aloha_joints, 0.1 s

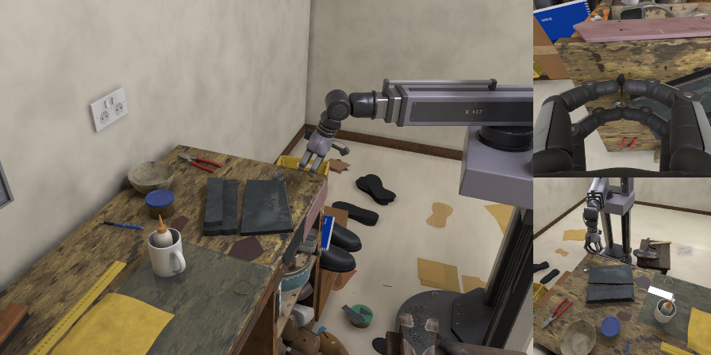R joints -22 14 14 -6 -73 -67, 595 199 58, 31 3 -95, 0 100 3, 4, tips 18 -10 131, 18 9 131, -18 6 130, -18 -6 129. Torso joints 687. Camera 244 1402 822, 32 -78 -54, -93 -38 0
[-0.389, 0.014, 0.014, -0.098, -1.271, -1.161, 0.03, 0.018, -0.010, 0.131, 0.018, 0.009, 0.131, -0.018, 0.006, 0.130, -0.018, -0.006, 0.129, 0.687]

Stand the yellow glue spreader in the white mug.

[-0.401, 0.022, 0.022, -0.026, -1.249, -1.083, 0.00, 0.018, -0.005, 0.128, 0.018, 0.002, 0.127, -0.018, 0.002, 0.127, -0.018, -0.002, 0.127, 0.686]
